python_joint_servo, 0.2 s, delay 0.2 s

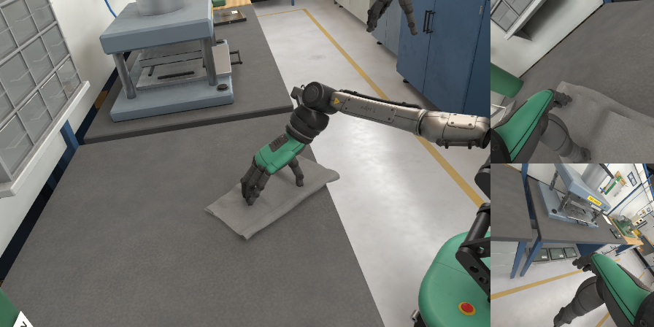R joints 104 20 -79 113 -116 100 -91, 427 47 380, 0 0 -100, 100 0 0, 96, tips 15 -12 123, 21 106 124, 4 106 125, -13 107 122, -28 104 102. L joints -20 76 21 104 42 -70 68, 445 564 192, 1 2 -100, -62 -79 -2, 96, tips 16 9 122, 21 -106 124, 4 -107 125, -13 -107 122, -28 -104 102. Torso joints 256. Camera 14 1053 706, 60 -57 -56, -75 -65 -14
right.servo_j([1.810, 0.341, -1.384, 1.975, -2.022, 1.754, -1.595])
right.gripper.move(0.096)
right.move_thumb(0.015, -0.012, 0.123)
right.move_index(0.021, 0.106, 0.124)
right.move_middle(0.004, 0.106, 0.125)
right.move_ring(-0.013, 0.107, 0.122)
right.move_little(-0.028, 0.104, 0.102)
left.servo_j([-0.350, 1.332, 0.364, 1.808, 0.725, -1.223, 1.180])
left.gripper.move(0.096)
left.move_thumb(0.016, 0.009, 0.122)
left.move_index(0.021, -0.106, 0.124)
left.move_middle(0.004, -0.107, 0.125)
left.move_ring(-0.013, -0.107, 0.122)
left.move_little(-0.028, -0.104, 0.102)
torso.move(0.256)

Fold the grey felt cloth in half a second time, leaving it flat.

right.servo_j([1.811, 0.337, -1.385, 1.970, -2.023, 1.753, -1.597])
left.servo_j([-0.444, 1.207, 0.533, 1.782, 0.850, -1.058, 0.709])
left.move_thumb(0.015, 0.007, 0.123)
left.move_middle(0.004, -0.105, 0.126)
left.move_ring(-0.012, -0.106, 0.122)
